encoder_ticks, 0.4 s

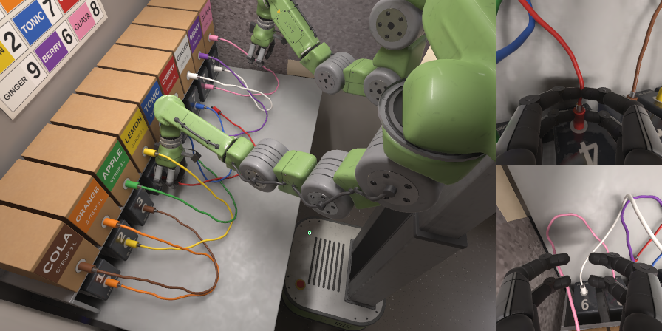R joints 32 -9 66 67 118 154 6, 467 -420 1001, 15 -3 -99, 20 98 0, 24, tips 18 -20 131, 18 20 131, -18 20 131, -18 -20 131. L joints -20 30 26 42 116 124 63, 619 97 902, 7 35 -93, 0 94 35, 0, tips 19 9 130, 18 -5 130, -18 -13 130, -18 14 131. Torso joints 758. Base. Camera 221 503 1721, 19 -53 -83, -96 -27 -4
2407,1941,2794,2812,3395,3795,2121,24,18,-20,131,18,20,131,-18,20,131,-18,-20,131,1822,2390,2342,2522,3362,3463,2761,0,19,9,130,18,-5,130,-18,-13,130,-18,14,131,758,0,0,2048

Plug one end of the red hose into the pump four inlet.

2408,1938,2796,2814,3395,3795,2120,11,18,-13,127,18,8,125,-18,9,125,-18,-9,125,1821,2384,2348,2527,3359,3466,2758,0,19,9,127,18,-5,125,-18,-7,125,-18,7,126,758,0,0,2048
